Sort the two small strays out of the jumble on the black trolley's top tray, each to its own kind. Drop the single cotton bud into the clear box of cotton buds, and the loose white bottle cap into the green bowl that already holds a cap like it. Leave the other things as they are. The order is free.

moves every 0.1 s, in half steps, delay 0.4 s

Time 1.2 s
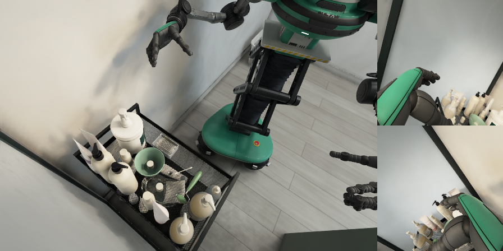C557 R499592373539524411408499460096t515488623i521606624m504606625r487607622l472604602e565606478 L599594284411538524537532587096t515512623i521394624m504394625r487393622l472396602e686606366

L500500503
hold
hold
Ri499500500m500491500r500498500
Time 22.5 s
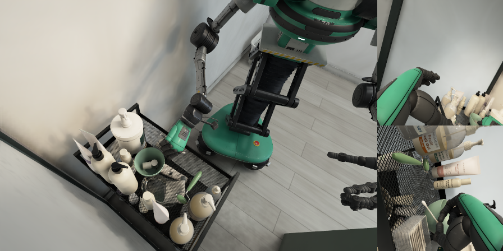C557 R495656324438578499486488402000t517538607i519552609m507544566r490542558l478541553e531610432 L599595284411538524537533587096t515512623i521394624m504394625r487393622l472396602e686611365

R486504529495528504500t501504498i500496497
R489506522495522504500t501503498
R491506516498516503500i500497498m500499501r500499501l501499501
R496508509499512502500m500499502r500499502l501499502
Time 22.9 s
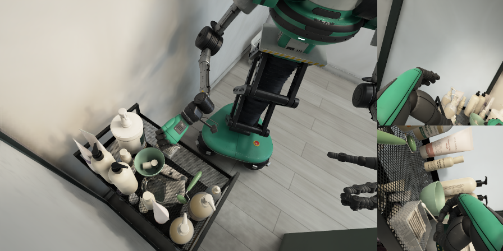C557 R490655332437577510461481410000t517538607i520553609m507545565r490542558l478541552e536614433 L599595284410538524537533587096t515512623i521394624m504394625r487393622l472396602e686611365

R498504503
Rm500500502
hold
hold
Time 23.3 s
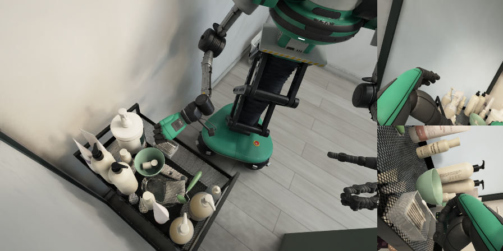C557 R488657337438577517448476418000t518538607i519552608m507544565r490542558l478541553e540616433 L599595284410538524537533587096t515512623i521394624m504394625r487393622l472396602e686611365

R497506500
R493512502
R494514501
R496514499
R498512499
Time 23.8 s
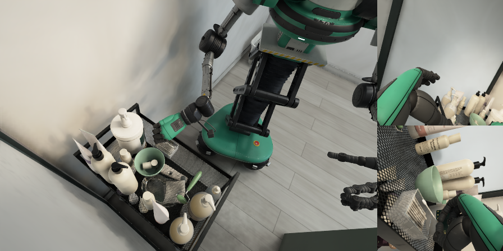C557 R487657338438576519445476420000t518538607i519552608m507544568r490541560l479540554e540616432 L599595284410538524537533587096t515512623i521394624m504394625r487393622l472396602e686611365

R500508500
R502504501
hold
hold
